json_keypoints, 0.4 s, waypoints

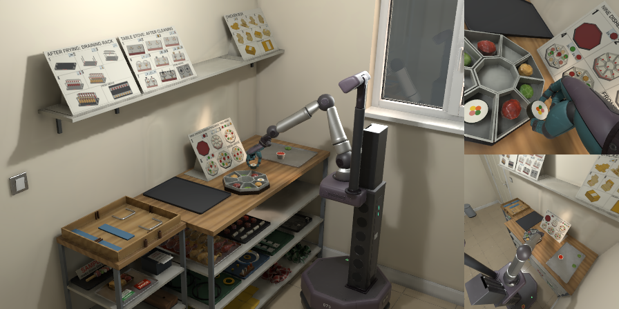R 573 178 84, 0 0 -100, 84 55 0, 20, tips 15 22 124, 15 71 125, 7 44 66, -10 42 59, -22 40 53. Base. Camera -1119 2803 1406, 53 -76 -37, -82 -57 0
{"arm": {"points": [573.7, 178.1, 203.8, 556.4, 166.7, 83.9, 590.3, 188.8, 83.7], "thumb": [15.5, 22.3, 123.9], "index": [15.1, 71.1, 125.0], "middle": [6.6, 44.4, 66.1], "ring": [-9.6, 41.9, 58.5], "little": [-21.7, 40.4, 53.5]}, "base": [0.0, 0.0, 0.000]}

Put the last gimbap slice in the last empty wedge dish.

{"arm": {"points": [606.8, 322.4, 203.3, 600.2, 312.0, 83.2, 613.4, 334.1, 83.4], "thumb": [15.2, 26.2, 123.4], "index": [16.0, 67.1, 124.5], "middle": [6.6, 44.0, 66.4], "ring": [-9.7, 42.0, 58.3], "little": [-21.4, 40.5, 53.8]}, "base": [-0.1, 0.1, 0.000]}
